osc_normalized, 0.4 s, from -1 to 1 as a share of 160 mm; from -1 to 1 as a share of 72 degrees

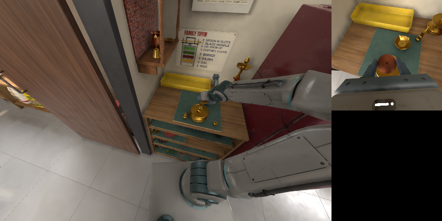R 496 -110 197, 64 2 -77, 3 -100 0, 55. Base. Camera 1 147 671, 65 -2 -76, -4 -100 0

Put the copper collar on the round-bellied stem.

[-0.003, 0.000, -0.044, 0.000, 0.000, 0.000, 0.19, 0.000, 0.000, 0.000]
